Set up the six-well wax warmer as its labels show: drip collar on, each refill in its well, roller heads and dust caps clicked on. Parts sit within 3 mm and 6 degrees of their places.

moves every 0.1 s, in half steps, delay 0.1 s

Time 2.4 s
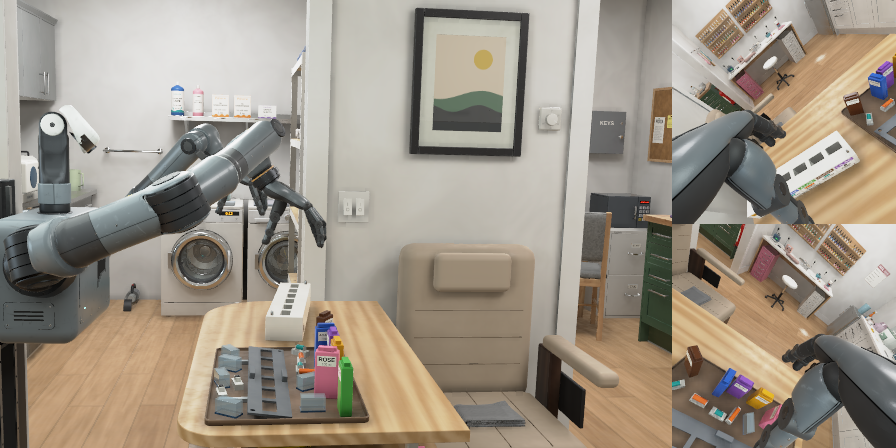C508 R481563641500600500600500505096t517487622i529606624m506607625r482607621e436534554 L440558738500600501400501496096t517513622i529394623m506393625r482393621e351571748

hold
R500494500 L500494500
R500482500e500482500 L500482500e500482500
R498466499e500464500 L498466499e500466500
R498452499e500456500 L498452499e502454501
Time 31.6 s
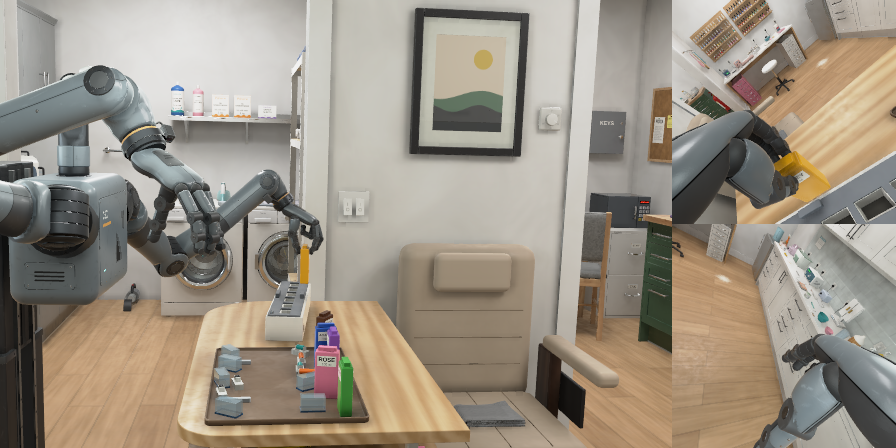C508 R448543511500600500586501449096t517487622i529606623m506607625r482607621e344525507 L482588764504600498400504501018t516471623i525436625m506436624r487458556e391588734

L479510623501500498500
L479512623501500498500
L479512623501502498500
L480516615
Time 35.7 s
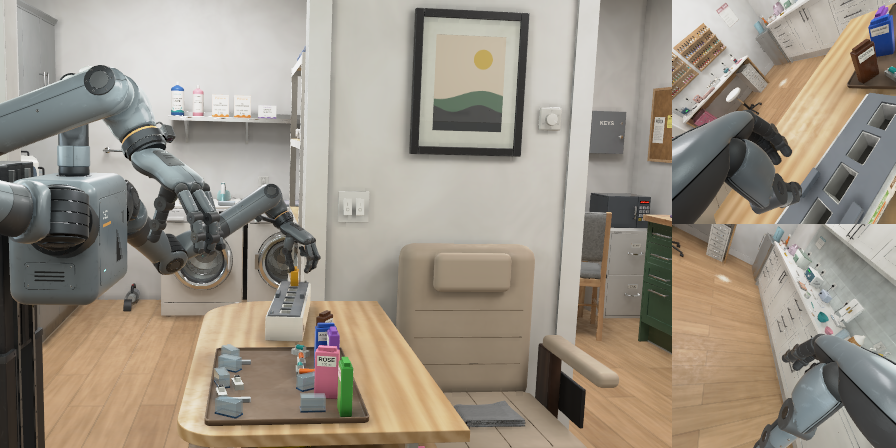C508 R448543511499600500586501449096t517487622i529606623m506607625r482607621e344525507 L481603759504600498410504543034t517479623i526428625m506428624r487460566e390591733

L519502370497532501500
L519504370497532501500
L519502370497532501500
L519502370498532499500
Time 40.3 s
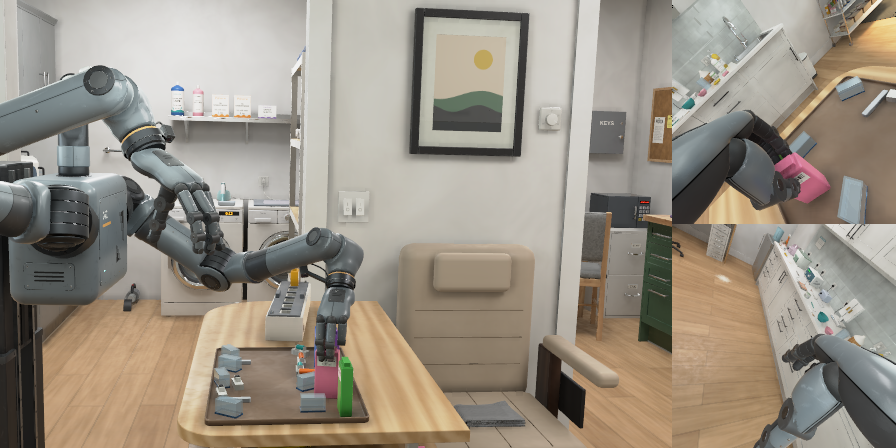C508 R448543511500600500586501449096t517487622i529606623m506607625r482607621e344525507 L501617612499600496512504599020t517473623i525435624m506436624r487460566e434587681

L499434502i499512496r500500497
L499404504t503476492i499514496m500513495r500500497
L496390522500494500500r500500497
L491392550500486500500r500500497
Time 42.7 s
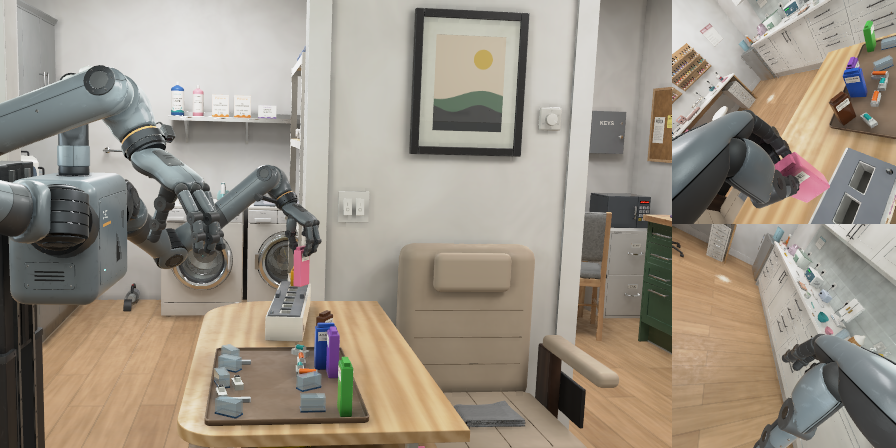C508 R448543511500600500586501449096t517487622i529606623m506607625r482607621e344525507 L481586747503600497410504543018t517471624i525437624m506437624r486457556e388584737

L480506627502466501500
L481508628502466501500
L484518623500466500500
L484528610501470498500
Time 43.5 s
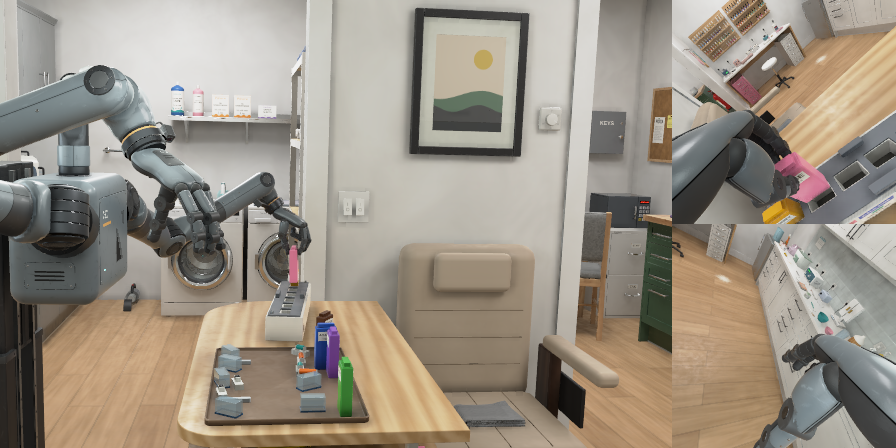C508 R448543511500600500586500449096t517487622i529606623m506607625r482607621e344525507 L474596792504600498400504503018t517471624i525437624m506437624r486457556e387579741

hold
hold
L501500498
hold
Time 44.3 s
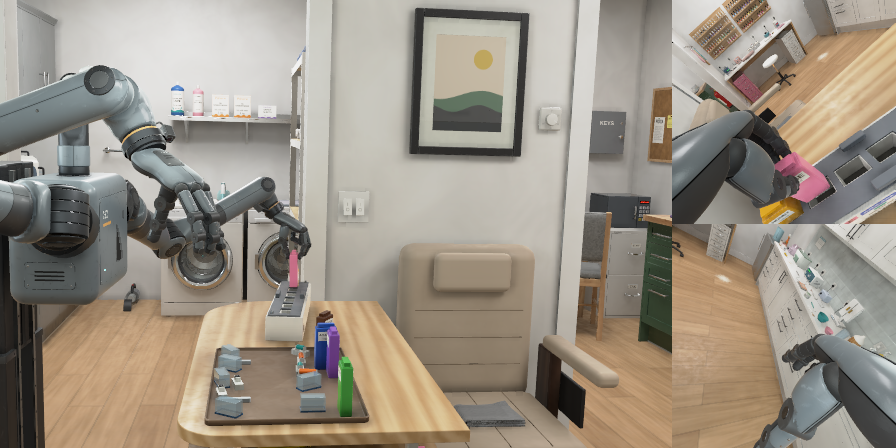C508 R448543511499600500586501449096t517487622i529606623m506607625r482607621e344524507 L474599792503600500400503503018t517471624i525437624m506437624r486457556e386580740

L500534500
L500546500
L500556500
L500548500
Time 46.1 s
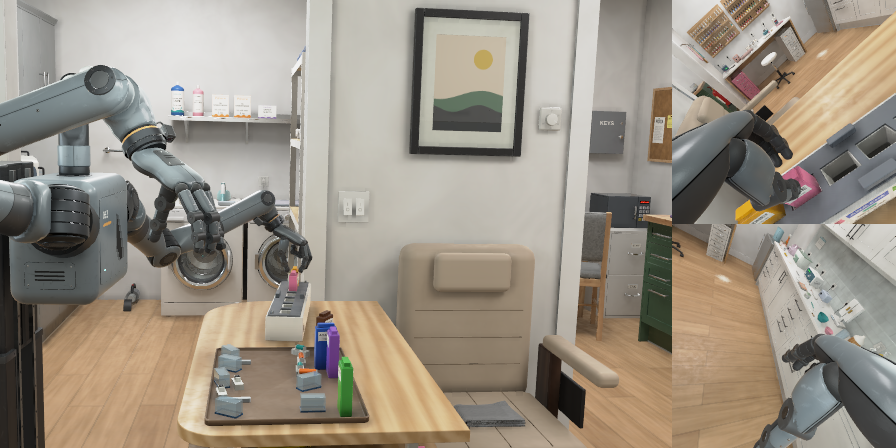C508 R448543511500600500586500449096t517487622i529606623m506607625r482607621e344524507 L475605784503600500400503502031t517477624i526430625m506430625r487458558e383586737

L522484384499498502500t500501500i500498500r500501505
L523498378r500501505
L523502378500498500500r500501505
L522502380500498500500e500534472
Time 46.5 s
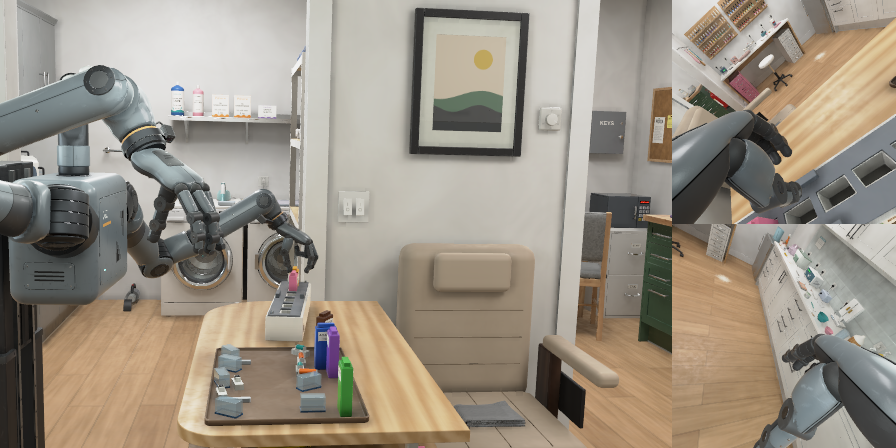C508 R448543511499600500586501449096t517487622i529606623m506607625r482607621e344524507 L480603758503600500400503501034t517478624i526428625m506428625r487459565e380594732

L523502378500498500500
L523502378499498502500
L523502378497498501500
L523502378498498499500
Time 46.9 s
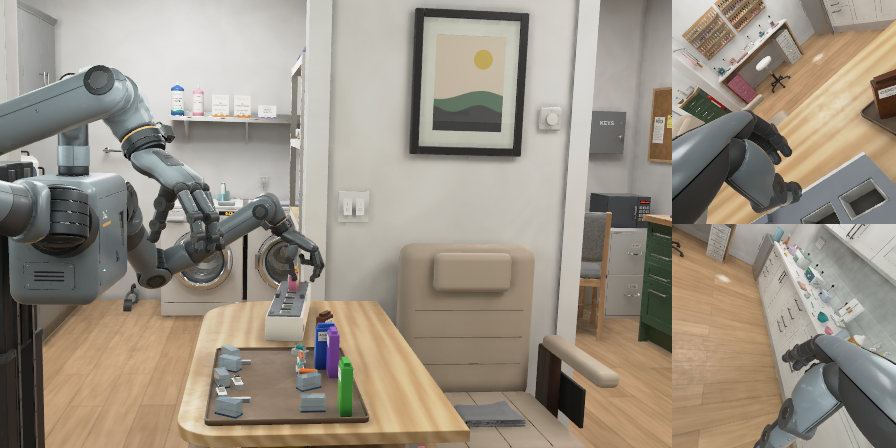C508 R448543511499600500586501449096t517487622i529606623m506607625r482607621e344525507 L485603730503600500400503499034t517478624i526428625m506428625r487460566e383599727

L521504377500498500500
L523502378500498500500
L522502380500498500500
L522502380500498500500
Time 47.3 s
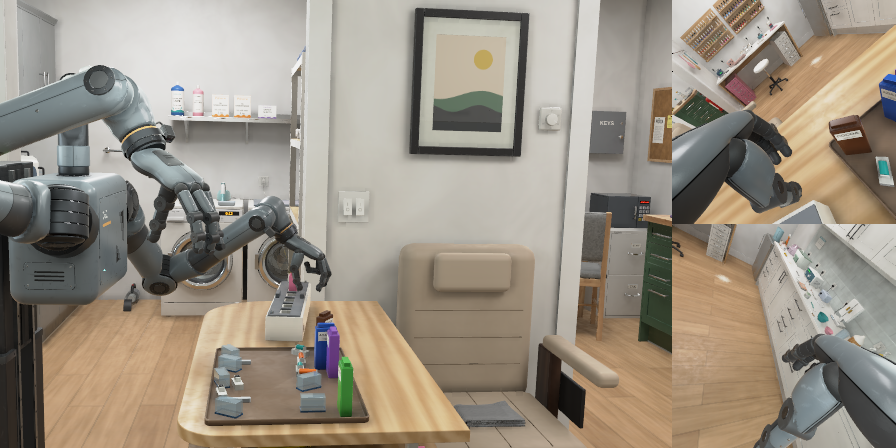C508 R448543511500600500586500449096t517487622i529606623m506607625r482607621e344525507 L490603703503600500400503497034t517478624i526428625m506428625r487460566e390602722

L523502378500498500500
L523502378500498500500
L523502378500498500500
L523502378500498500500
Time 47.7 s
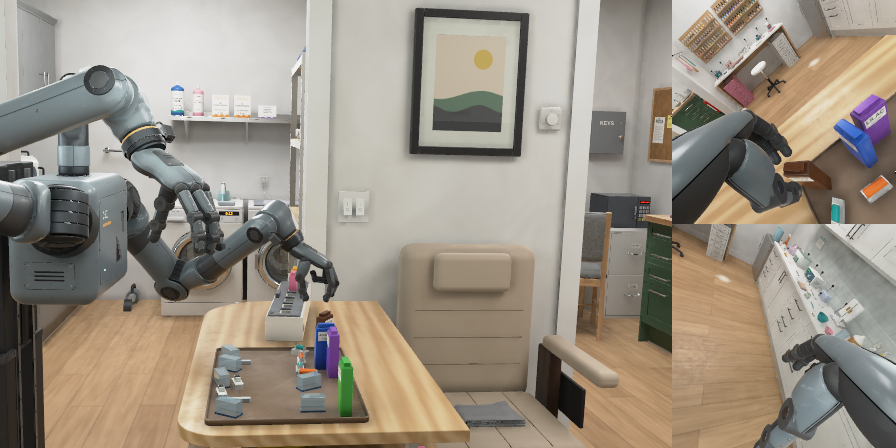C508 R448543511500600500586500449096t517487622i529606623m506607625r482607621e344525507 L495603676503600500400503495034t517478624i526428625m506428625r487460566e403603712

L523502378500498500500
L522502380498496499500
L522502380
L523502378501498498500
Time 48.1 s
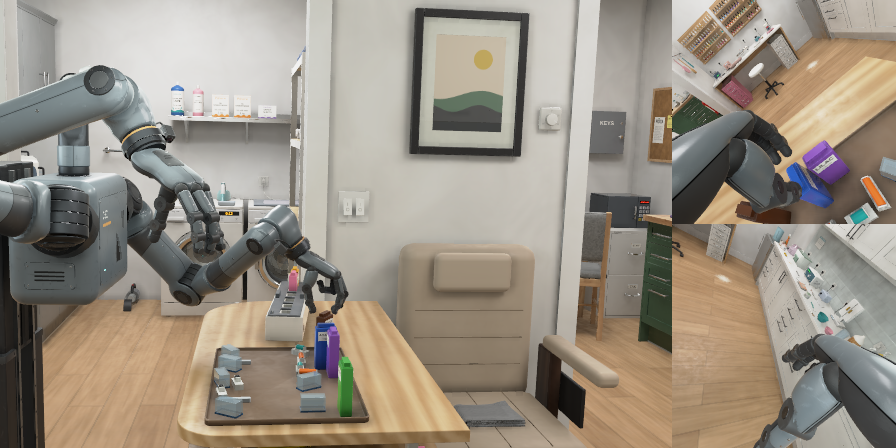C508 R448543511500600500586500449096t517487622i529606623m506607625r482607621e344525507 L500604649503600499400503493034t517478624i526428625m506428625r487460566e416602698

L523502378501498498500
L521500377
L521500377498498499500e553458442
L522502380e565432461
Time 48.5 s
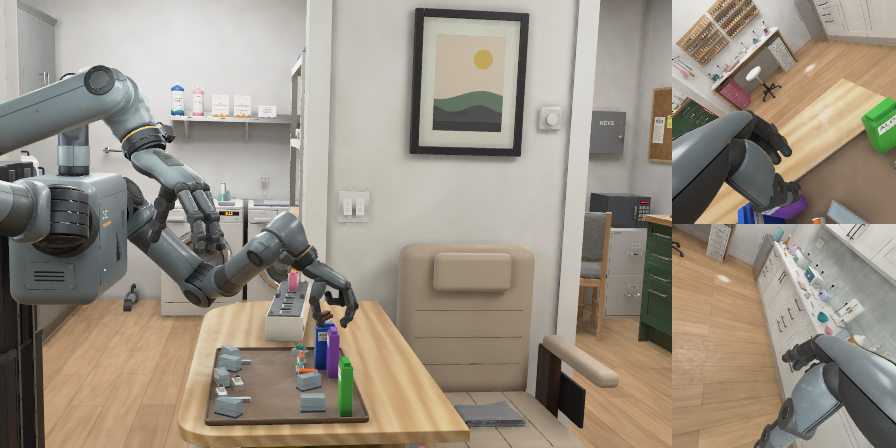C508 R448543511500600500586500449096t517487622i529606623m506607625r482607621e344525507 L505604621503600500400503492034t517478624i526428625m506428625r487460566e427596682

L524504385499496497500e567418462
L523508393e557418454
L521512405498498499500e537436444
L515516431498498499500e516466448
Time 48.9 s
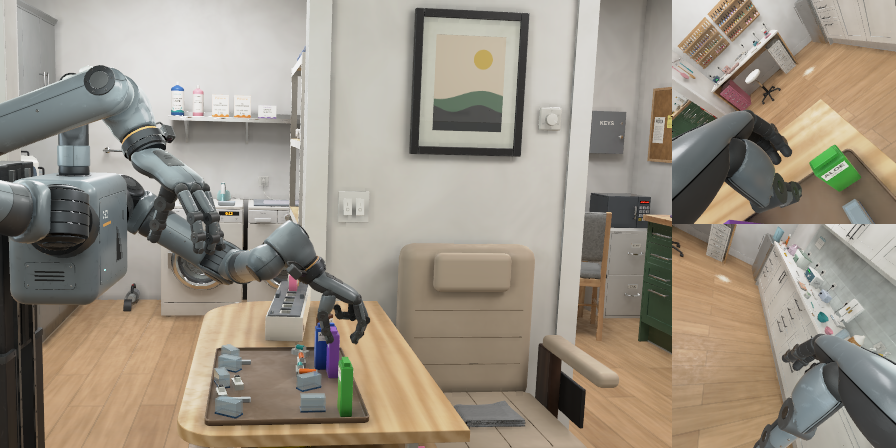C508 R448543511500600500586500449096t517487622i529606623m506607625r482607621e344524507 L510606596504600500401504490034t517478624i526428625m506428625r487460566e439579671

L508518458
L503514482
hold
hold
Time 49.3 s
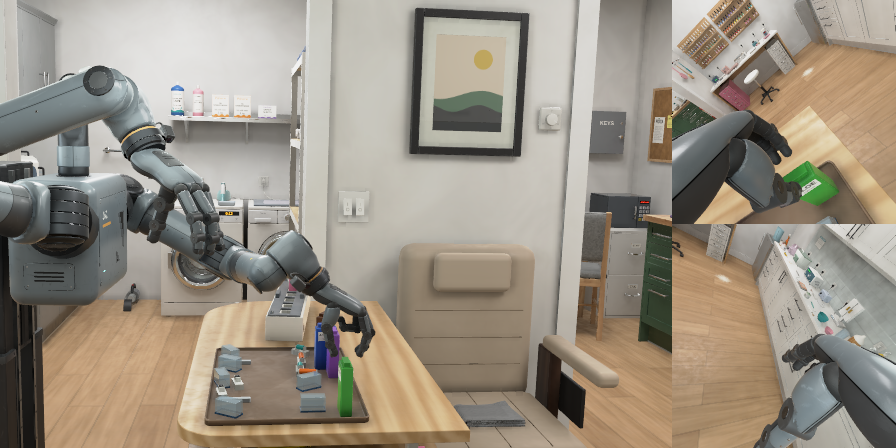C508 R448543511500600500586501449096t517487622i529606623m506607625r482607621e344525507 L511609590504600500401504489034t517478624i526428625m506428625r487460566e439578666

hold
L500516500497502501500
L498534499497504501500
L500540500
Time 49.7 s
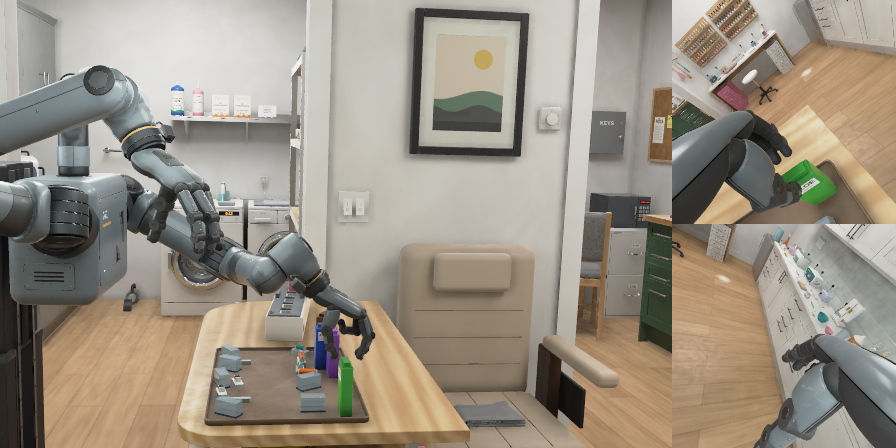C508 R448543511500600500586501449096t517487622i529606623m506607625r482607621e344525507 L510612590504600499400503491034t517478624i526428625m506428625r487460566e439580667

L502534501
L499522502
hold
hold
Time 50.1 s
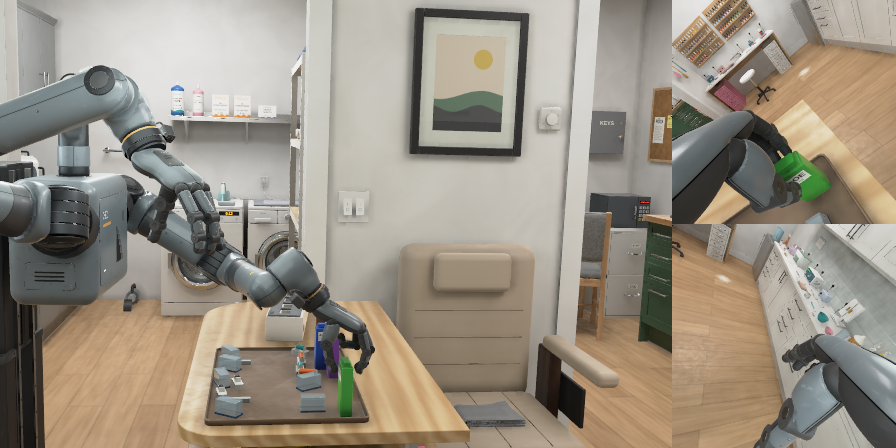C508 R448543511500600500586501449096t517487622i529606623m506607625r482607621e344525507 L510617590504600499400503491034t517478624i526428625m506428625r487460566e438581667

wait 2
L500500500t500497500i500503500m500503500
Lt500495500i500505500m500505500
Lt500495500m500505500
Lt500495500i500505500m500505500
L500500500t500496500i500505500m500505500
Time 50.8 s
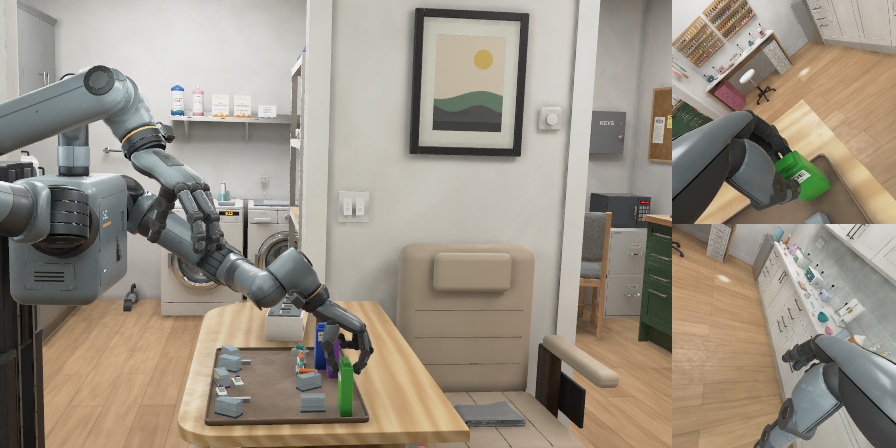C508 R448543511500600500586501449096t517487622i529606623m506607625r482607621e344525507 L510617590504600499400503491024t517474624i525433625m506433625r487460566e438581667

Lt500496500i500505500m500505500
Lt500496499i500502499m500502499
L500496500t501486496i500506498m500505497r500500498
L500478500t502476492i499510497m500509496r500500497
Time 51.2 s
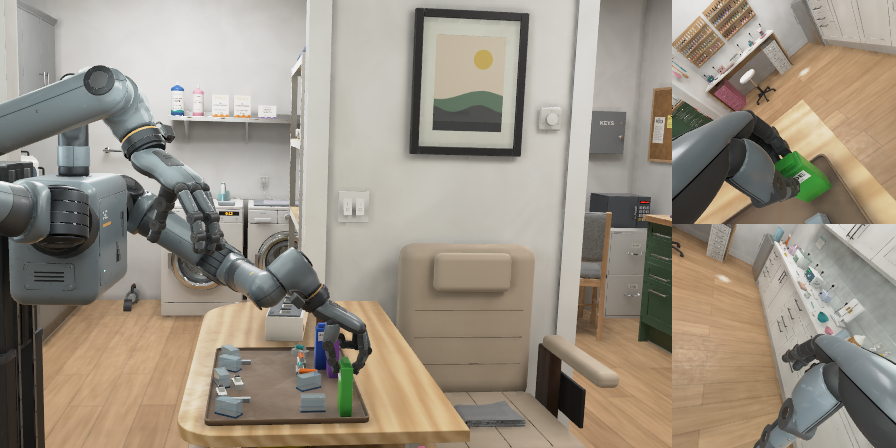C508 R448543511500600500586501449096t517487622i529606623m506607625r482607621e344525507 L510617590504600499400503491020t517472624i525435625m506435624r487460566e438581667

L500452500t503474491i499512496m500512495
L497424501i499514496m500513495r500500497e516470502
L497400507r500500497e520458508
L493390529t503475491e528442537
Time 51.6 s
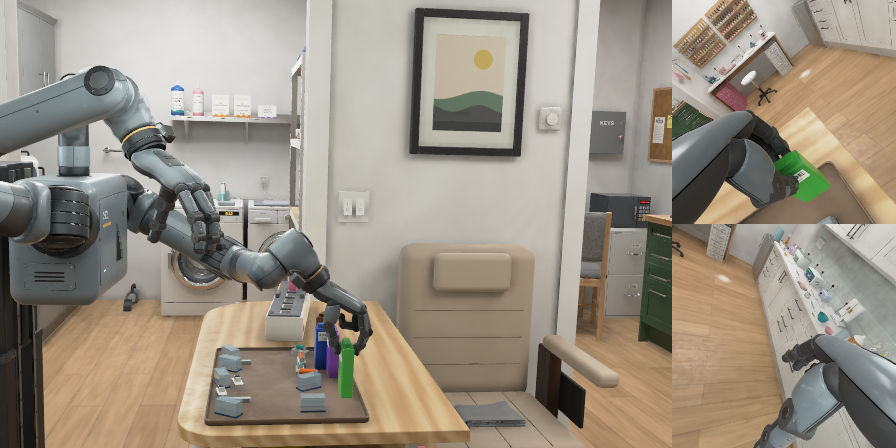C508 R448543511499600500586501449096t517487622i529606623m506607625r482607621e344525507 L510602591504600499400504491018t517471623i525436625m506436624r487459562e441575668

L488398558r500500497e528436569
L481422587500502500500e513466587
L475448606e492500596
L472474618499502502500r500499498e477520601
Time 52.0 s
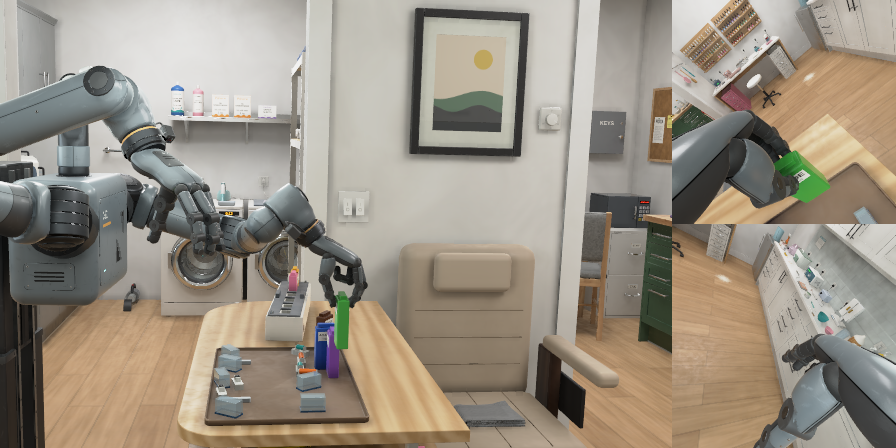C508 R448543511499600500586501449096t517487622i529606623m506607625r482607621e344525507 L507584608505600498400505492018t517471623i525436625m506436624r487459559e443568685

L473490623501504503500e467522605
L472500624e456520605
L472504624501502503500r500499499e446518603
L472504624
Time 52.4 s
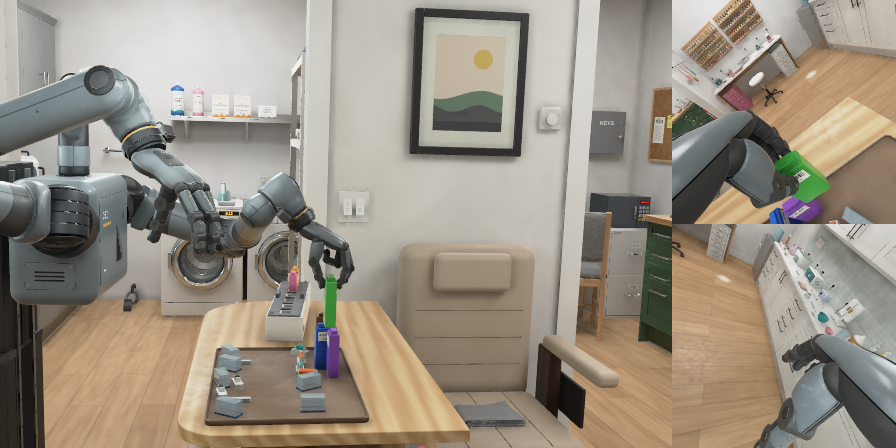C508 R448543511499600500586501449096t517487622i529606623m506607625r482607621e344525507 L501583635504600498400504494018t517471623i525436625m506436624r487458558e434573708

L472504624500502500500
L472504624500504500500
L472504624
L473504623501502503500
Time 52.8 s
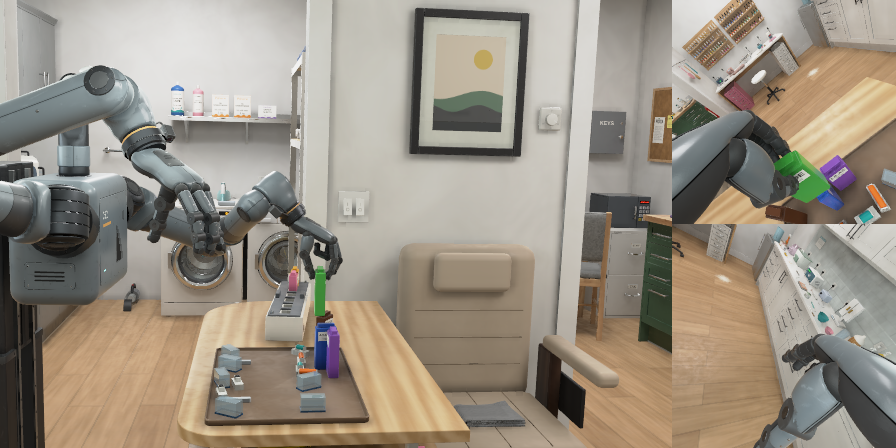C508 R448543511499600500586501449096t517487622i529606623m506607625r482607621e344525507 L495584663505600498400505496018t517471623i525436625m506436624r487458557e417575728

L472504620e408500563
L472502620500502500500e404500552
L473502623500504500500
L473502623
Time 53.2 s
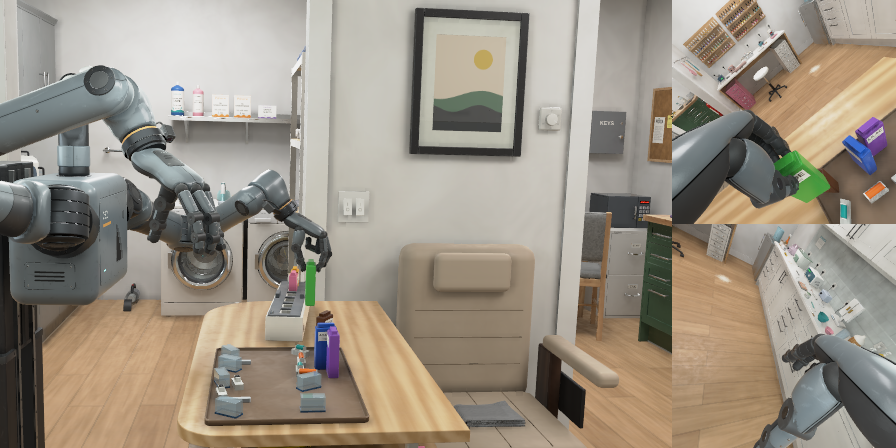C508 R448543511499600500586501449096t517487622i529606623m506607625r482607621e344524507 L489585690504600498400504498018t517471623i525436625m506436624r487458557e395574740

L474502621500502500500
L474500621500502500500
L474500621502502501500
L474502621502502501500
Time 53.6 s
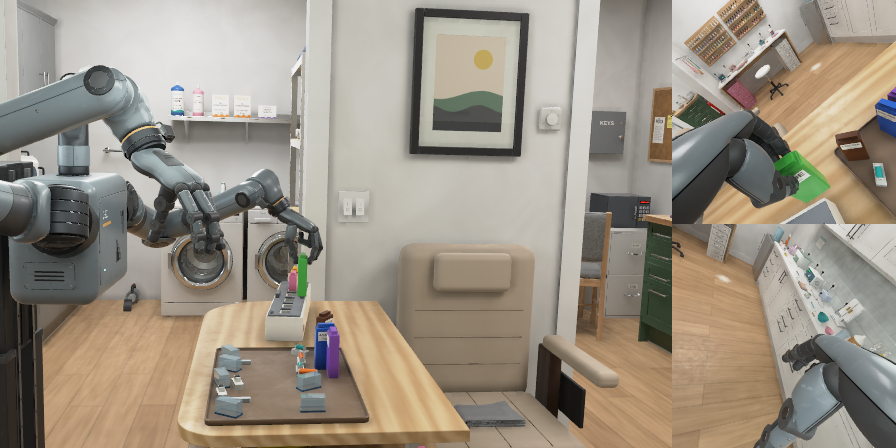C508 R448543511499600500586501449096t517487622i529606623m506607625r482607621e344525507 L483586717504600498400504500018t517471623i525436625m506436624r487458557e378573744

L474504621500502500500
L474506621500502500500
L474512619500504500500
L477524607
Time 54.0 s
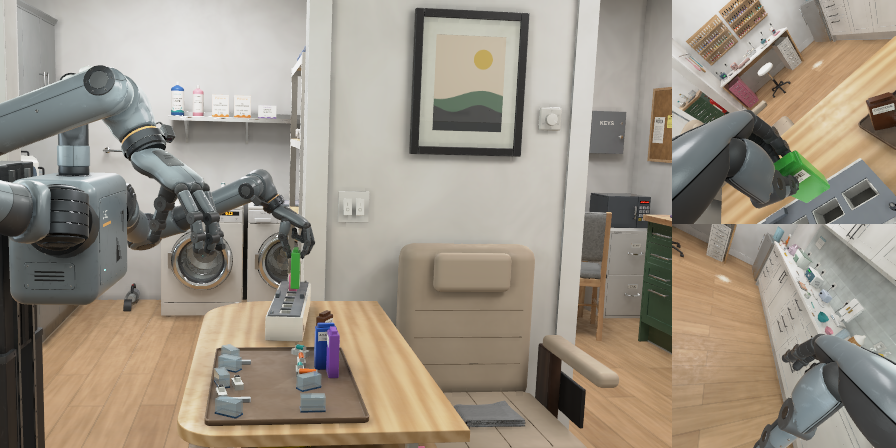C508 R448543511500600500586501449096t517487622i529606623m506607625r482607621e344525507 L477588744504600498400504502018t517471623i525436625m506436624r487458557e369576744

L481534591
L487540559
L493536529
L496522509
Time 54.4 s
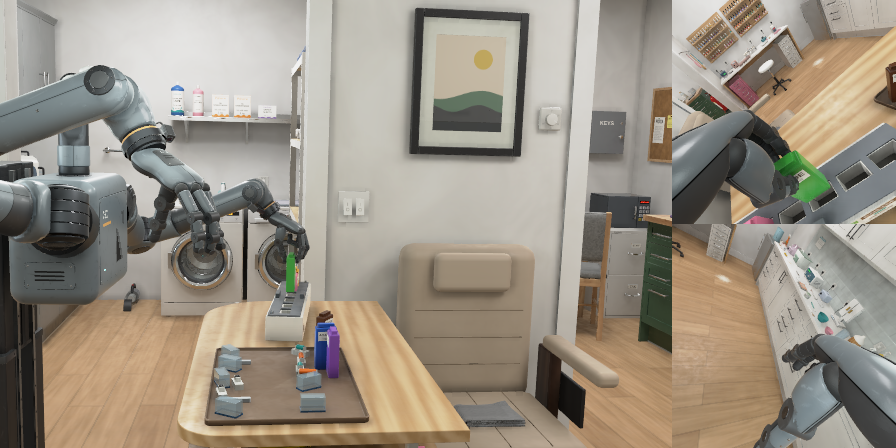C508 R448543511500600500586501449096t517487622i529606623m506607625r482607621e344525507 L474596758504600498400504503018t517471623i525436625m506436624r487458557e366578742

L500506500
hold
hold
hold
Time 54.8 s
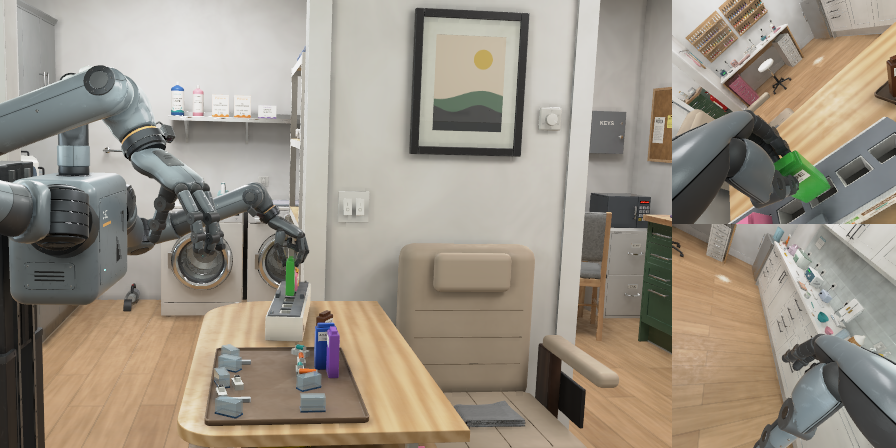C508 R448543511500600500586501449096t517487622i529606623m506607625r482607621e344525507 L474597758504600498400504502018t517471623i525436625m506436624r487458557e366578742

hold
L496512499500502500500
L494526498
L496532499501502498500
L500534500t504475491m500512495r500499499
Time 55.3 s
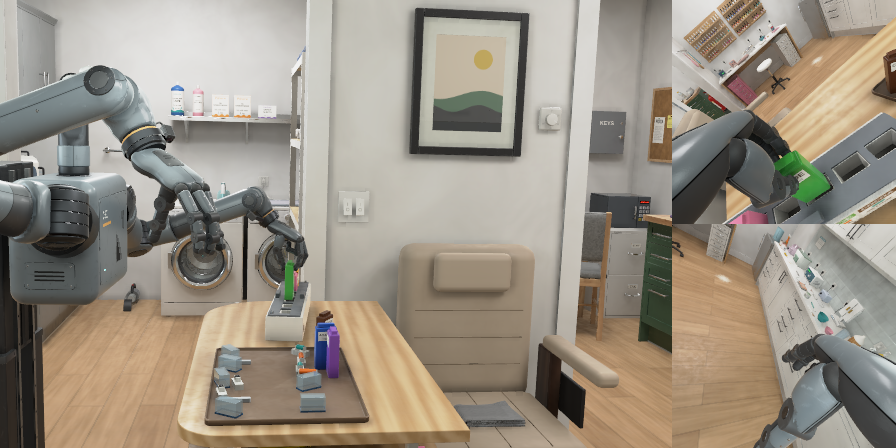C508 R448543511500600500586501449096t517487622i529606623m506607625r482607621e344524507 L473601758505600499400505504018t517471623i525436625m506436624r486458557e365580741

L500546500
L500556500
L500550500
L500536500
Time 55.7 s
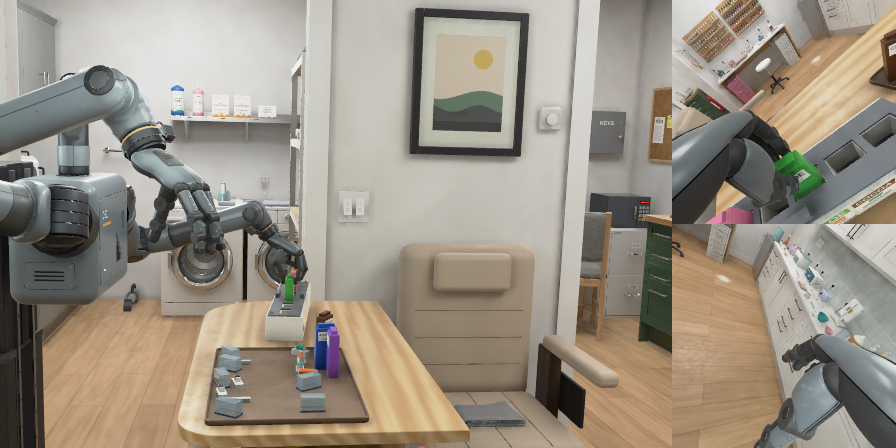C508 R448543511499600500586501449096t517487622i529606623m506607625r482607621e344525507 L473612758505600498400505504018t517471623i525436625m506436624r486457556e363584739

L500516500
hold
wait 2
L500504500t502487497i499507498m500506498
Lt500501500i500501500m500501500
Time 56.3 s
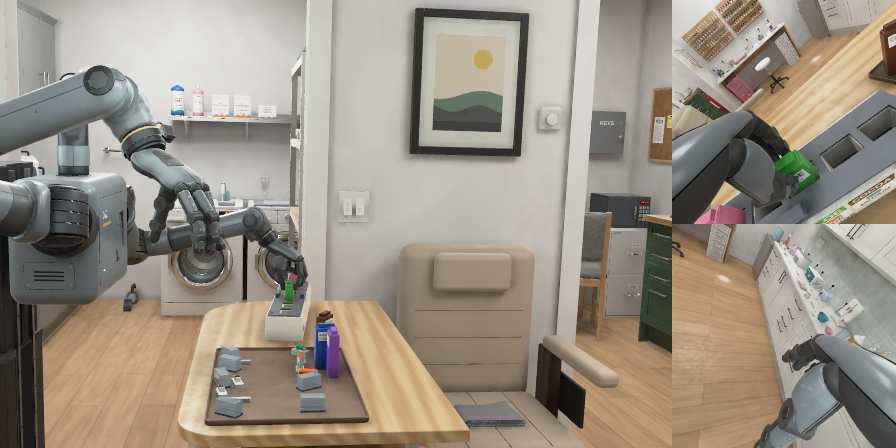C508 R448543511500600500586501449096t517487622i529606623m506607625r482607621e344524507 L473614758505600499400505504018t517471623i525436625m506436624r486457556e363585739

Li500499500m500499500
L500500500t500501500i500498500m500498500
L500480500t500501500i500497500m500497500
L502456494t500502500i500497500m500497500
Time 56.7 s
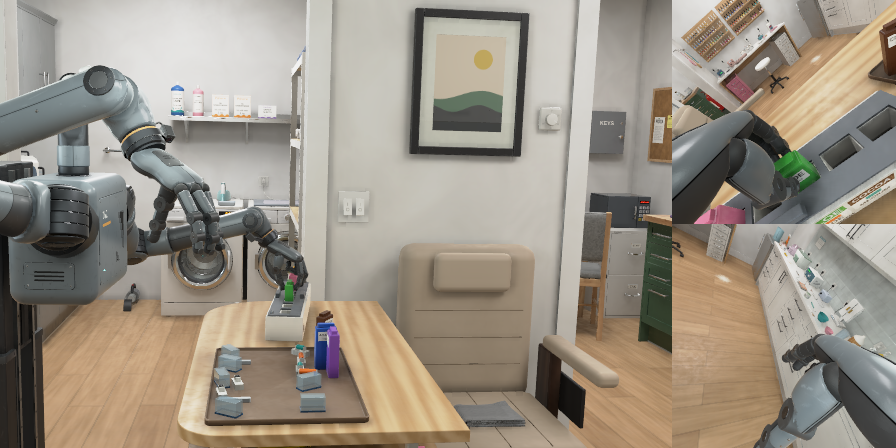C508 R448543511499600500586501449096t517487622i529606623m506607625r482607621e344525507 L473613758505600498400505504023t517473624i525433625m506434625r486457556e363584739

L511446466500506500500t500506500i501494500m500494500r500502504
L523448432499512502500t500505500r500501505
L534462404499516502500i500497500m500497500r500501505
L541476387500520500500r500501506
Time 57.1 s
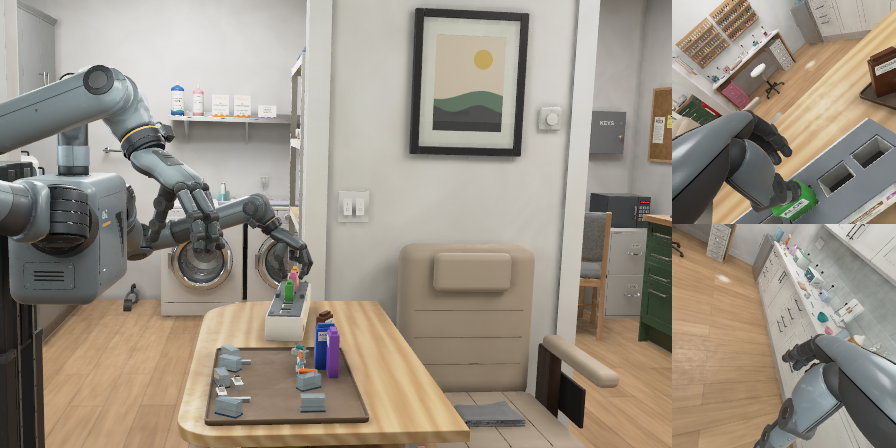C508 R447543511500600500586500449096t517487622i529606623m506607625r482607621e344524507 L478602745504600498401504512034t517478624i526428625m506428625r487458561e368582741

L542488383500522500500
L540492383500520500500r500501504
L541494381500520500500
L543496381500520500500
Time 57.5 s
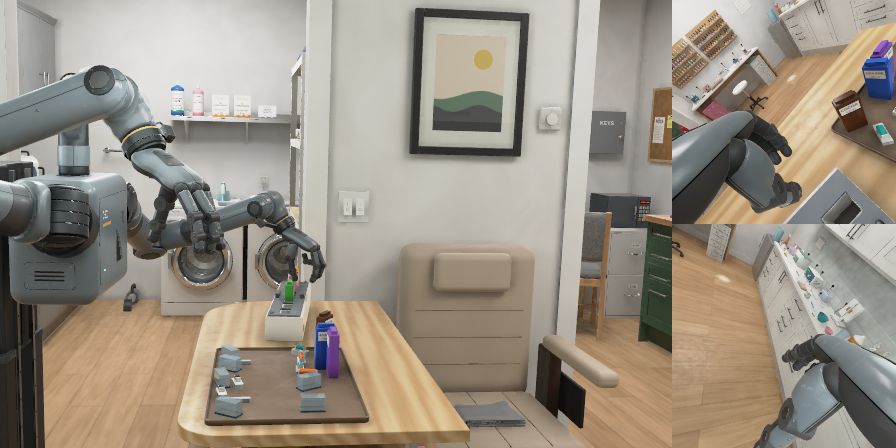C508 R448543511500600500586500449096t517487622i529606623m506607625r482607621e344524507 L487600718503600498404504527034t517479624i526428625m506428625r487459566e379581741

L543500381498520499500r500500501
L542506383498520499500
L538518393500520500500
L532528407500518500500
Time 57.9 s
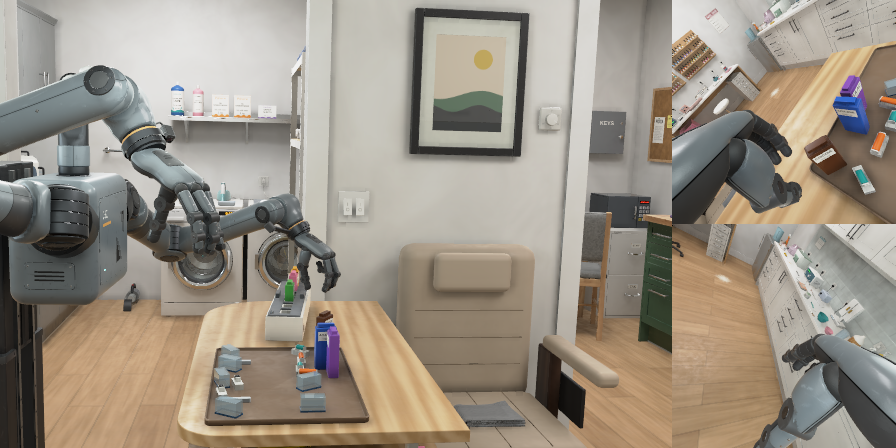C508 R448543511500600500586500449096t517487622i529606623m506607625r482607621e344524507 L496602693502600498409503542034t517479624i526428625m506428625r487459567e395582736

L520536439
L510536470498504499500
L504524489
hold
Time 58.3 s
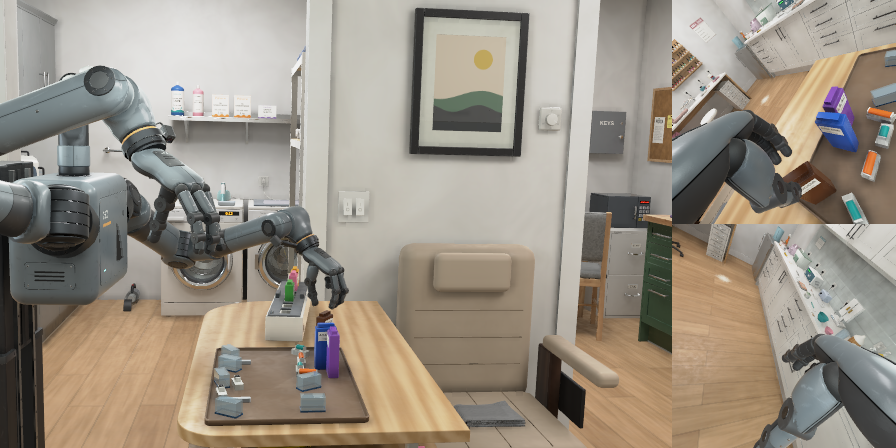C508 R448543511500600500586501449096t517487622i529606623m506607625r482607621e344524507 L499608683502600497412503547034t517479624i526428625m506428625r487459567e399586732

hold
hold
L500518500501502498500
L499534502503504497500
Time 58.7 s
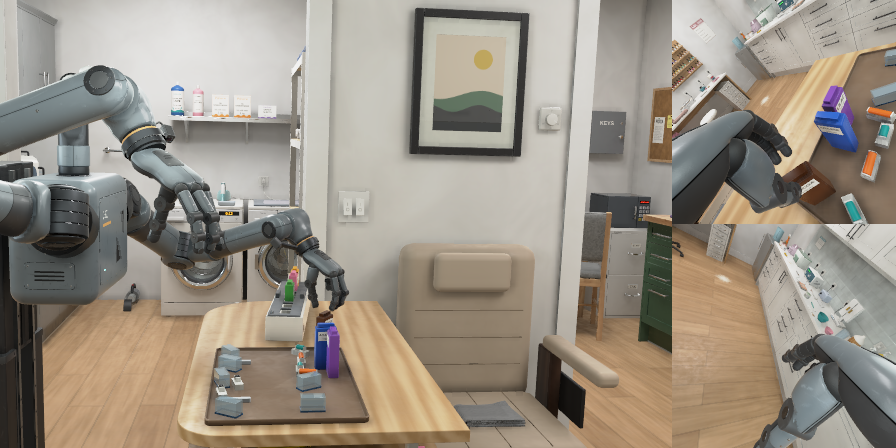C508 R448543511500600500586501449096t517487622i529606623m506607625r482607621e344524507 L499610683503600497412504547034t517479624i526428625m506428625r487459567e398586732

L499540502
L502536501501500498500
L500524500
hold
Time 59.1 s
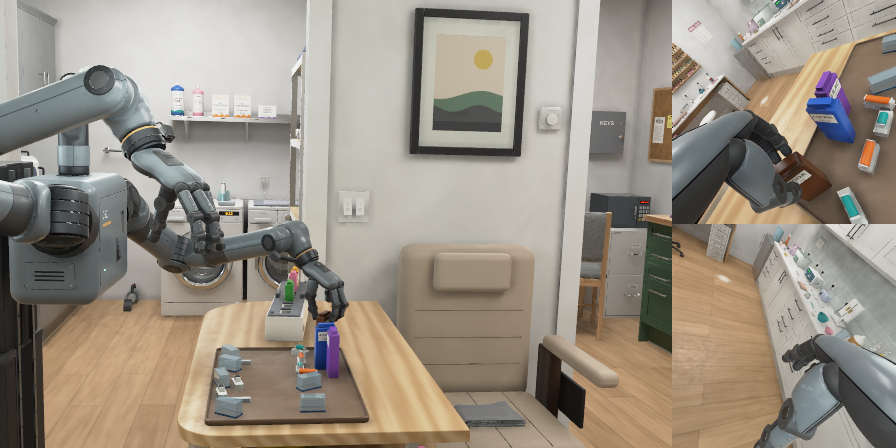C508 R448543511500600500586501449096t517487622i529606623m506607625r482607621e344525507 L499617684504600498412504548034t517479624i526428625m506428625r487459567e397589731

hold
hold
Lt500495500i499506500m500505500
L500502500
L500500500t500495500i499507500m500505500
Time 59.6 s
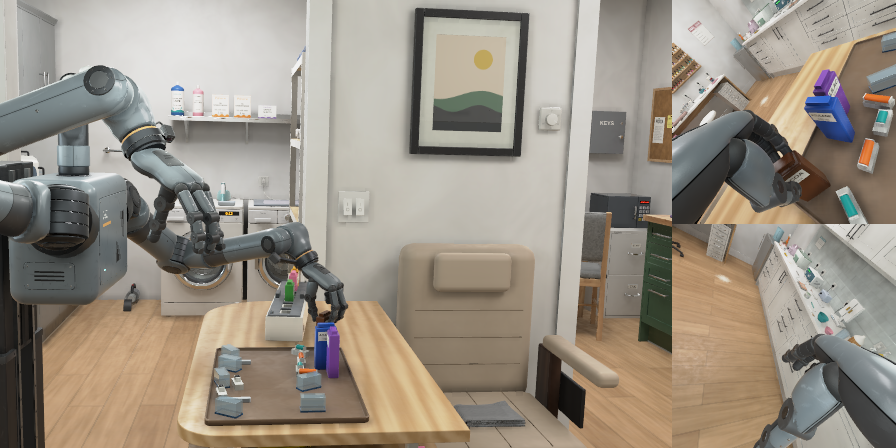C508 R448543511500600500586501449096t517487622i529606623m506607625r482607621e344524507 L499617684504600498412505548027t517475624i525432625m506432625r487459567e397589731

Lt500495500i499507500m500505500
Lt500496500i499507500m500505500
Lt500501500i500502499m500506500
Lt501494499i500505499m500502499
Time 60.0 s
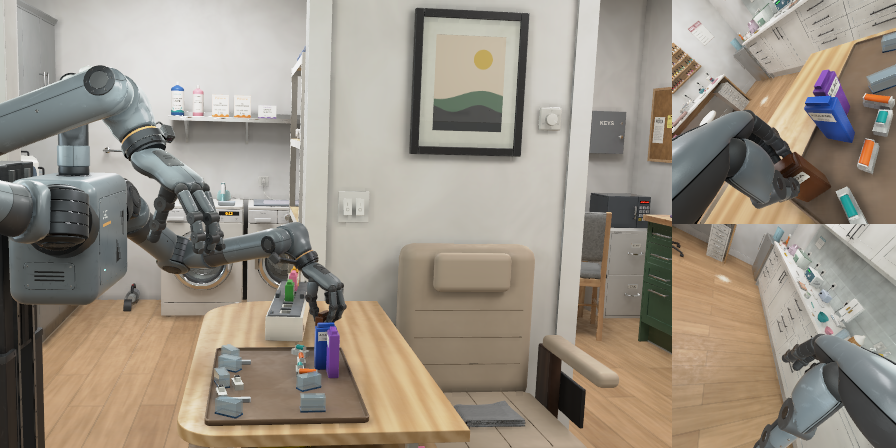C508 R448543511500600500586501449096t517487622i529606623m506607625r482607621e344524507 L499617684504600498412505548021t516474624i525437626m506436625r487459567e397589731

L500496500t502483495i499509497m500505497r500500498
L500478500t503473491i499513496m500509495r500500497
L499452504t503472490i499514495m500511495
L490428520500496500500i499516495m500512495r500500497
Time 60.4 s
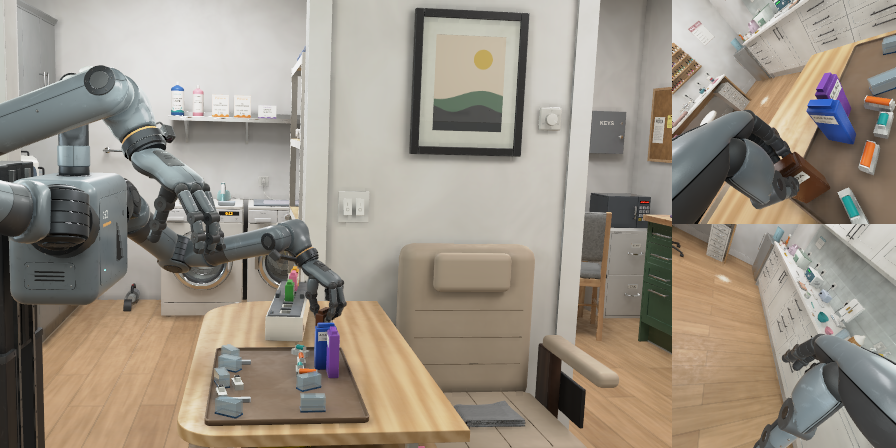C508 R448543511499600500586501449096t517487622i529606623m506607625r482607621e344525507 L499612684504600498412505548018t516472623i525437625m506437624r487459564e397587732

L479416541500490500500r500500497
L466428570498482499500
L455448596498478499500r500500497
L449466611499476502500
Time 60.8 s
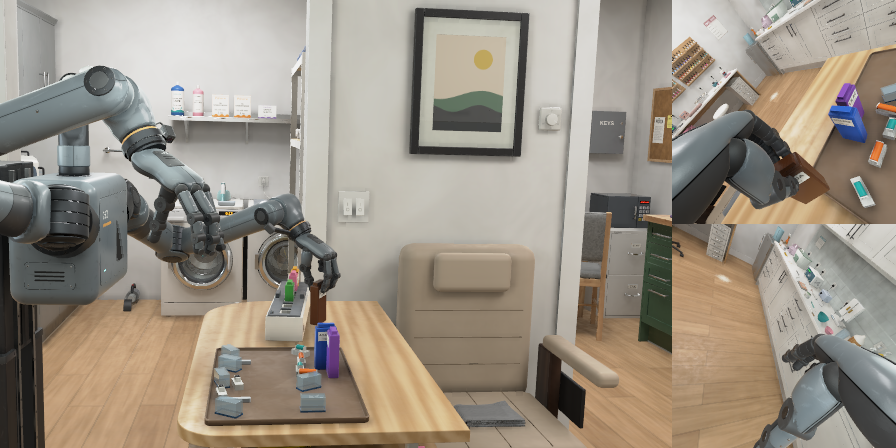C508 R448543511499600500586501449096t517487622i529606623m506607625r482607621e344525507 L492597699505600498407505537018t516472623i525437626m506437624r487459561e389581739

L446478614499474502500e425492520
L446486614499472502500i499516494r500499497e427502510
L449492613500472500500
L451498607500474500500
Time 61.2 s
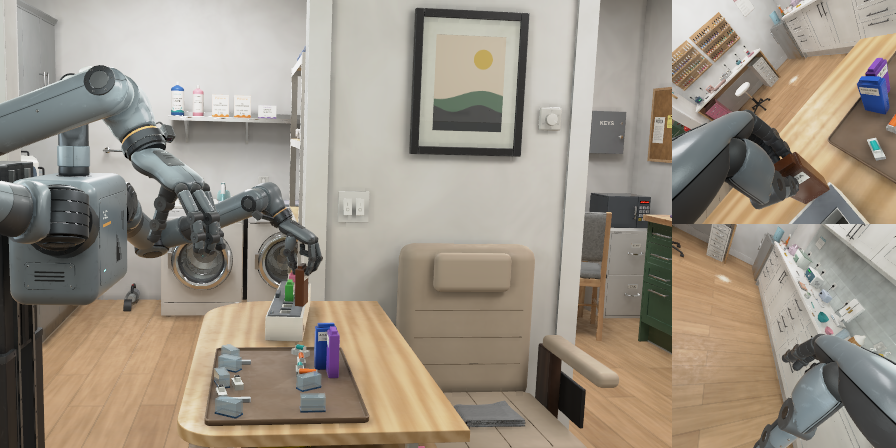C508 R448543511499600500586501449096t517487622i529606623m506607625r482607621e344525507 L481594724505600498402505517018t516472623i525438625m506437624r487459558e373580742

L455504596501478503500
L467512573501484503500r500499499
L480520546500488500500
L492514520
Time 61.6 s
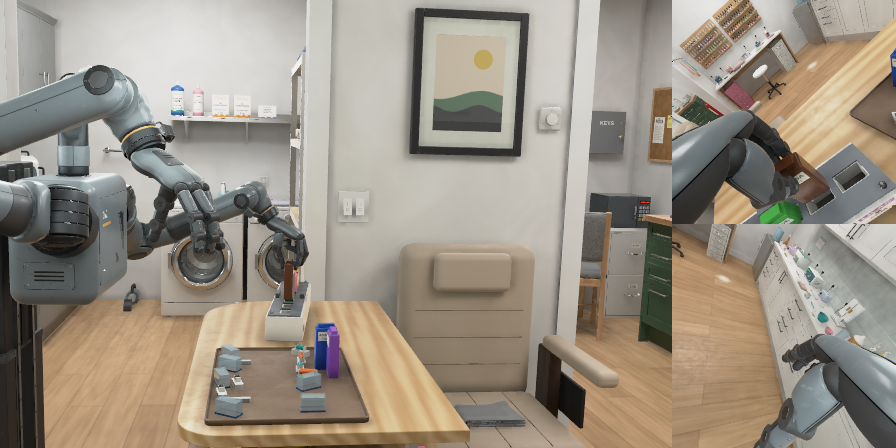C508 R448543511500600500586501449096t517487622i529606623m506607625r482607621e344525507 L473596740505600499400505504018t516472623i525438625m506437624r486458556e364582740

L498504506
hold
hold
L499512497499496502500
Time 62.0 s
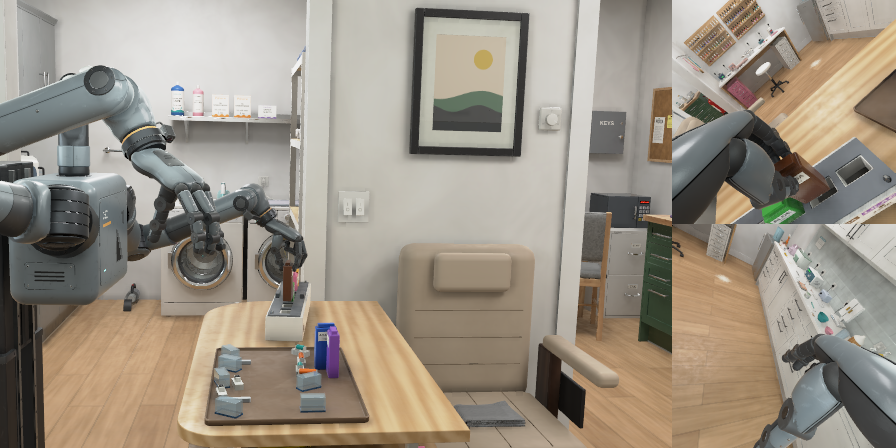C508 R448543511500600500586501449096t517487622i529606623m506607625r482607621e344525507 L473597741505600499400505503018t516472623i525438625m506437624r486457556e364582740

L499526497497494501500
L499532497
L500534500
L500546500
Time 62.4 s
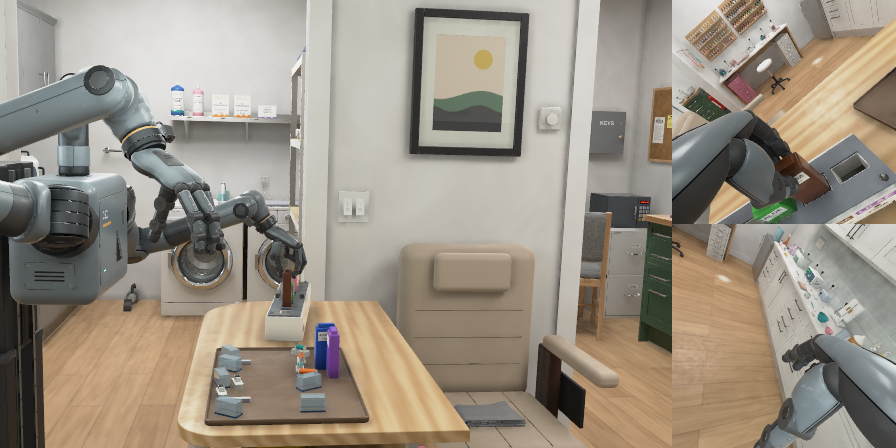C508 R448543511500600500586501449096t517487622i529606623m506607625r482607621e344525507 L473603741505600498400505500018t516472623i525438625m506437624r486457556e362585739

L500558500
L500550500
L500534500
L498516499
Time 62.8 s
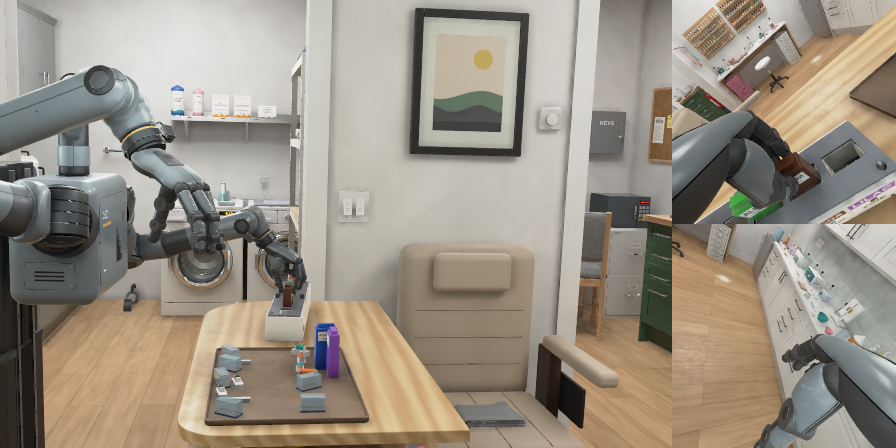C508 R448543511500600500586501449096t517487622i529606623m506607625r482607621e344525507 L473614741505600498400505500018t516472623i525438625m506437624r486457556e361588737

L498504499
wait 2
L500504500t503480494i499512496m500509497
Lt501493499i500504499m500503499
Lt500501500i500499500m500499500
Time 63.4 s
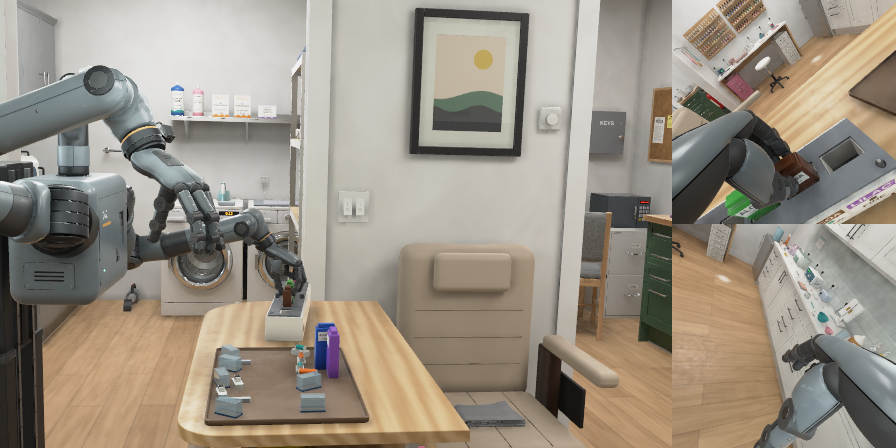C508 R448543511500600500586501449096t517487622i529606623m506607625r482607621e344525507 L473614741505600498400505500019t516472624i525437625m506436625r486457556e360588736

L500500500t500501500i500499500m500499500
L500480500t500502500i500498500m500498500
L500458494t500502500i500498500m500498500
L511448461500498500500t500505500i501493500m500495500r500501502
